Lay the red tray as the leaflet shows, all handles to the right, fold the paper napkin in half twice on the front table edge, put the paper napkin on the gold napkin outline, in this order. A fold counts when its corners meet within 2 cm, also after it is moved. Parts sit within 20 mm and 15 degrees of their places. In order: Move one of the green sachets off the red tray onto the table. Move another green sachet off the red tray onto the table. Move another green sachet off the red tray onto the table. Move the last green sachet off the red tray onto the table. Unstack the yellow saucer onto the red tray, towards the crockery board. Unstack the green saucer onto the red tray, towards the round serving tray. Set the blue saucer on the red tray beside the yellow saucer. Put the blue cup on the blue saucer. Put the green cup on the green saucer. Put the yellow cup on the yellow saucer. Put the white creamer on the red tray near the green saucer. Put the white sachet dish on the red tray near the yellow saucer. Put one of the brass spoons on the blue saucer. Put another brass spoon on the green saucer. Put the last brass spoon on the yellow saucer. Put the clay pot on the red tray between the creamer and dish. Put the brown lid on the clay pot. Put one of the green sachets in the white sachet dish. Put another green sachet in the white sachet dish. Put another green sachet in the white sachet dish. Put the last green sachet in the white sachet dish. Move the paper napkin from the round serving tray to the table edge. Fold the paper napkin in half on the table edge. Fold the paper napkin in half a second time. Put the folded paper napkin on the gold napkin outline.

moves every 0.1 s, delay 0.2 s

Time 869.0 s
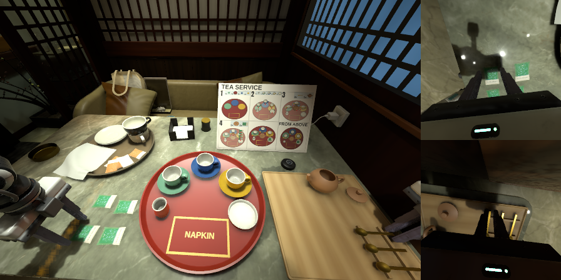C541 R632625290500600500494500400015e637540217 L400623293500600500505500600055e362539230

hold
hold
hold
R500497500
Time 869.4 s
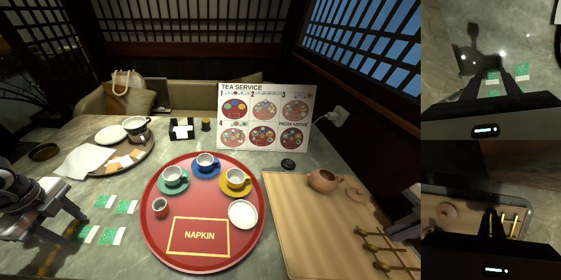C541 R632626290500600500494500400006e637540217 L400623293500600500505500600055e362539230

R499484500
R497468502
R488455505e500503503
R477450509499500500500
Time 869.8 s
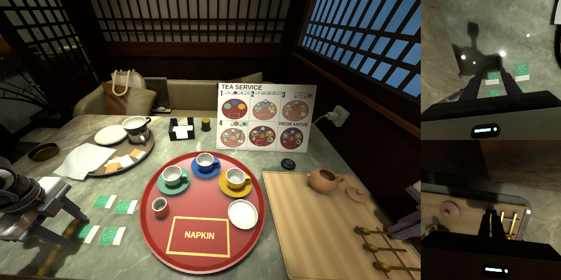C541 R631618290500600501494501400006e637540216 L400623293500600500505500600055e362539230

R463459515
R451473520
R445486523
R442495524
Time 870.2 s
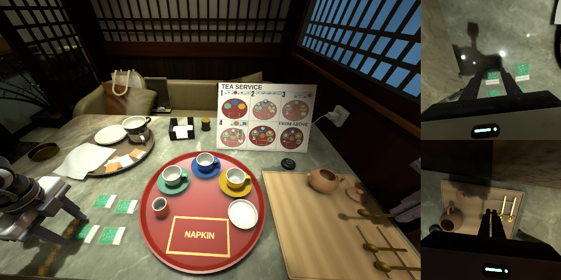C541 R616600297500600500494500400006e638539225 L400623293500600500505500600055e362539230

R441500525
R442500525e489490553
R442500524e484489554
R442500524e479489554
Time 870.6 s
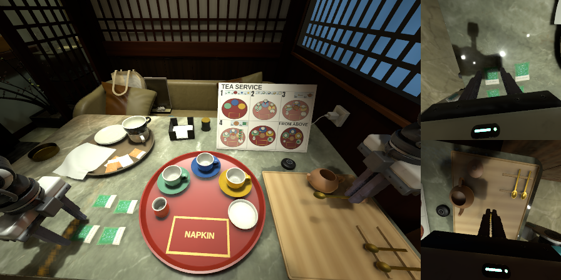C541 R590600307501600500494500400006e635536248 L400623293500600500505500600055e362539230

R442500524
R442500524
R442500525
R442500525
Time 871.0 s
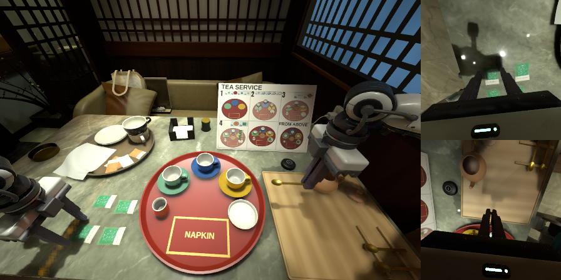C541 R564600318500600500494500400006e623532272 L400623293500600500505500600055e362539230

R442500524e455493542
R442500524
R442500525
R443503524
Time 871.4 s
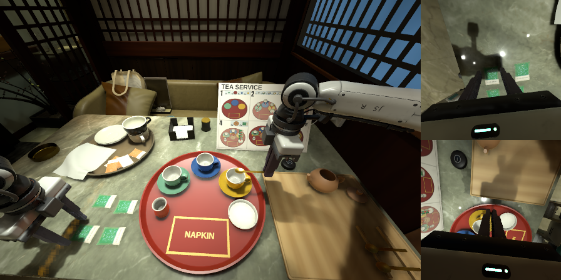C541 R539599329501600499494499400006e603529291 L400623293500600500505500600055e362539230

R445511524501499500500
R448519522
R460530517
R474539512
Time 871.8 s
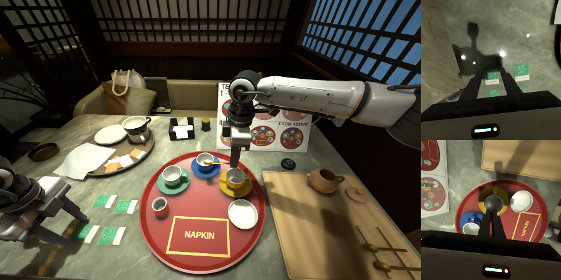C541 R514604339501600499495499400006e579532303 L400623293500600500505500600055e362539230

R488537507
R497528503
R501515501
hold
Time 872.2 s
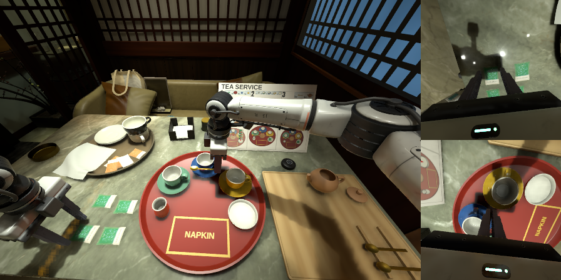C541 R506619342501600500495500400006e570540304 L400623293500600500505500600055e362539230

hold
hold
R500506500
R500511500500500500511
R500508500
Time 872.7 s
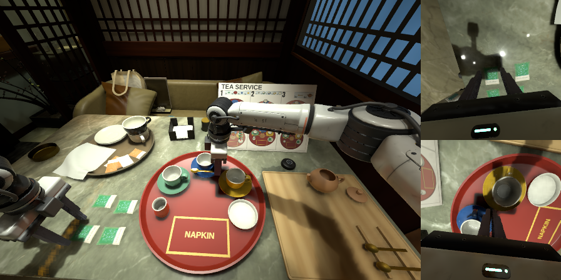C541 R507620342500600500495500400006e570541304 L400623293500600500505500600055e362539230

hold
hold
hold
hold
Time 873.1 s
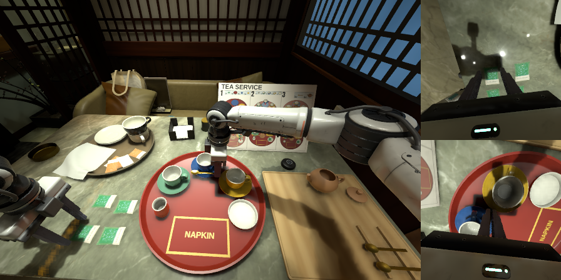C541 R507623342500600500495500400012e570542304 L400623293500600500505500600055e362539230

R500498500
R501485500
R503470499
R512459494
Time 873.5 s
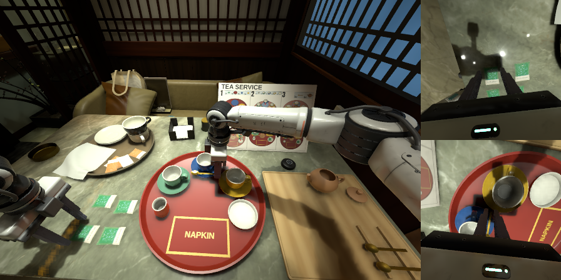C541 R507622342500600500495500400017e570541304 L400623293500600500505500600055e362539230

R523455489500500500511
R536462483
R545475478499500500500e548483483
R551487475
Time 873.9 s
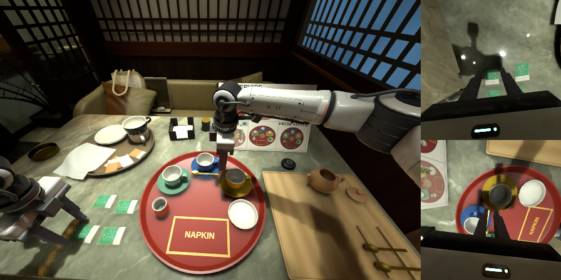C541 R514604339500600501495501400017e583532301 L400623293500600500505500600055e362539230

R553495474
R554500474
R554501474
R555500473
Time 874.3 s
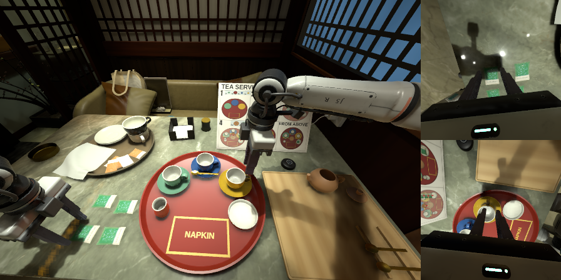C541 R536599328500600501495501400028e605530290 L400623293500600500505500600055e362539230

R555500473
R554501474
R554501474
R554501473
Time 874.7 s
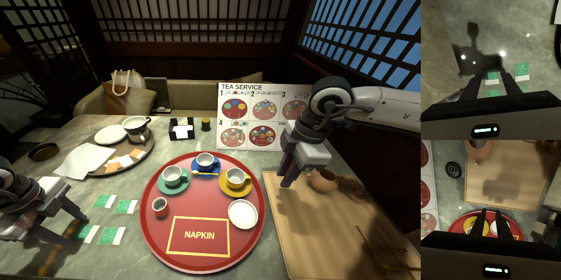C541 R560599316500600501495501400028e624532270 L400623293500600500505500600055e362539230

R554500474
R554500474
R553500474
R553500474
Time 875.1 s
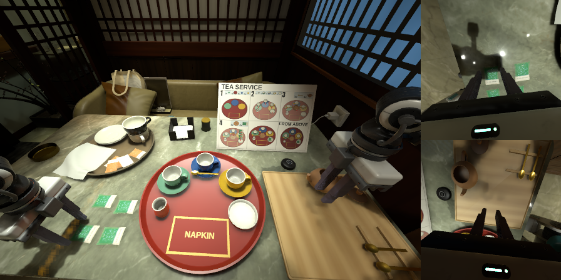C541 R584599305499600501495501400028e636536245 L400623293500600500505500600055e362539230

R553501474
R553503474e499510451
R553506474e496510455
R549516476e494509462
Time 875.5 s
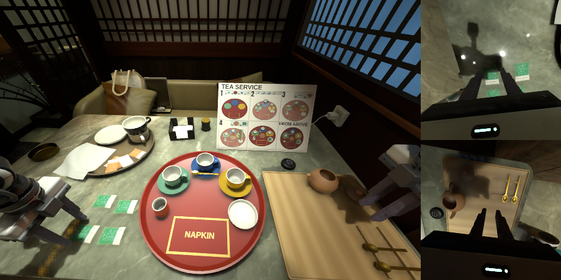C541 R608599293499600500495500400028e637540221 L400623293500600500505500600055e362539230

R543527480500499499500e494505469
R531534486e495502480
R518535491e497501490
R508529496
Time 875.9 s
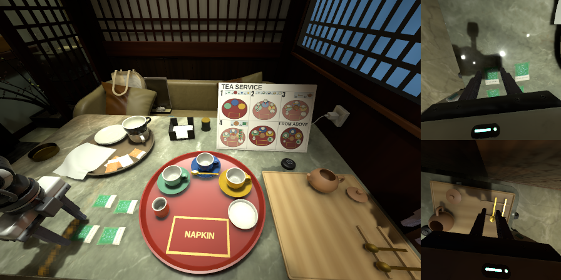C541 R628607283500600500496500400028e635542208 L400622293500600500505500600055e362539230

R503521499
R501510500
R500504500
R500501500
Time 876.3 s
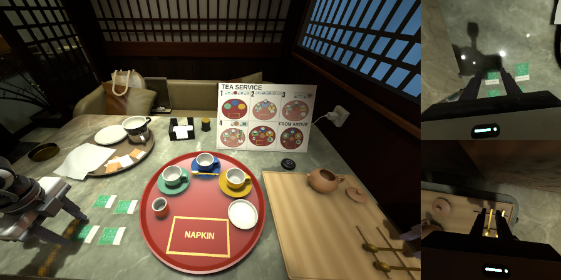C541 R631619281500600500496500400028e635542207 L400623293500600500505500600055e362539230

hold
hold
R500506498500501500500
R500512497500502500500
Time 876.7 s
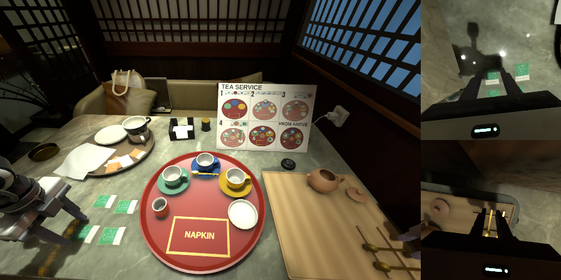C541 R631620281500600500496500400028e635542207 L400623293500600500505500600055e362539230

R500513498
R499510499
R499506500
R500503500500500500472
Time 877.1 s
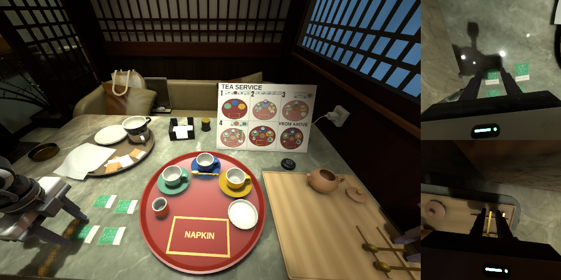C541 R631625280500600500494500400028e635542207 L400623293500600500505500600055e362539230

hold
hold
hold
hold
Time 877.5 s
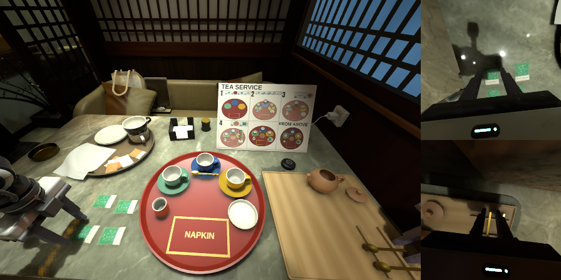C541 R631626280500600500494500400007e635542207 L400623293500600500505500600055e362539230

hold
R500497500
R499483500
R497467501e499503497
R489454503e500504500
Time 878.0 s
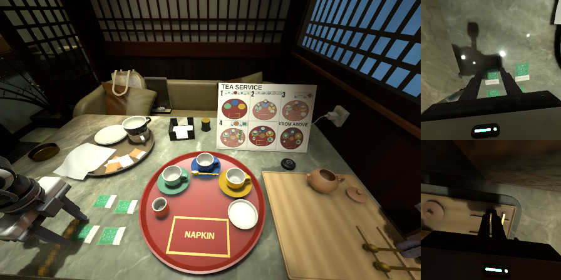C541 R631624280500600500494500400006e635542206 L400623293500600500505500600055e362539230

R479448506e502502507
R464455510e505498519
R452469514e507495529
R444483516e507494538
